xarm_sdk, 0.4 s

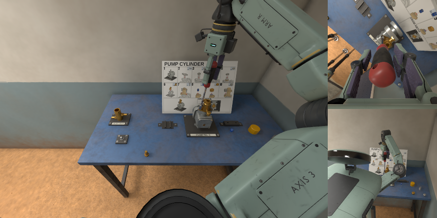R 695 -18 302, 0 0 -100, 91 -42 0, 47. Base. Camera 235 24 533, 70 21 -69, 29 -96 0
arm.set_servo_cartesian([695.4, -17.8, 301.7, -179.8, -0.1, 64.9])
arm.set_gripper_position(333)
base.move(0.0, 0.0, 0.0)

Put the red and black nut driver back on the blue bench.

arm.set_servo_cartesian([695.0, -19.4, 302.9, -179.8, -10.5, 92.1])
arm.set_gripper_position(453)
